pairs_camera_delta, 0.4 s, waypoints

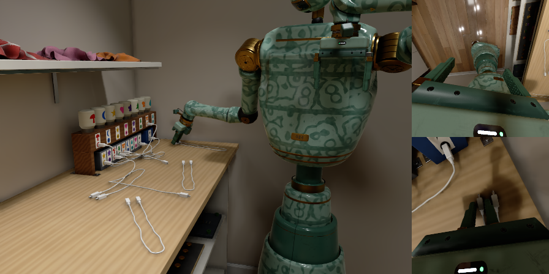R -161 23 1661, -44 79 43, 47 -20 86, 21. L 355 -137 837, 0 97 22, -83 -13 54, 110. Base. Camera 412, 0 -97 -22

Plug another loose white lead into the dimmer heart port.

R: position x=+0 y=-1 z=+0 grip=-21 | L: position x=+0 y=+0 z=+0 | base forward=+0 left=+0 turn_left=+0.0
